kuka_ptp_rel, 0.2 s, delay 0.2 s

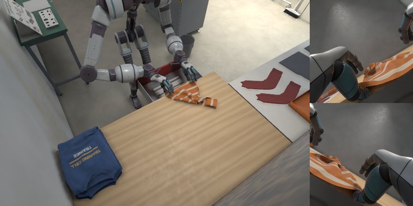R joints 50 41 -83 117 -61 -71 100, 596 -32 827, 80 10 -59, 58 8 81, 56, tips 21 20 153, 30 96 155, 6 96 154. L joints 0 20 -11 121 -64 -15 78, 587 185 827, 81 -7 -58, -58 5 -81, 56, tips 21 -20 153, 30 -96 155, 6 -96 154. Torso joints 490. Base. Camera 1301 -560 1971, -49 28 -83, 50 87 0

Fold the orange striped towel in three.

R: PTP_REL {A1 0.10, A2 -0.03, A3 0.15, A4 0.14, A5 0.25, A6 0.05, A7 -0.26}
R: GRIP(56.0)
L: PTP_REL {A1 0.10, A2 0.92, A3 -0.41, A4 0.68, A5 1.13, A6 -0.98, A7 -0.55}
L: GRIP(56.2)
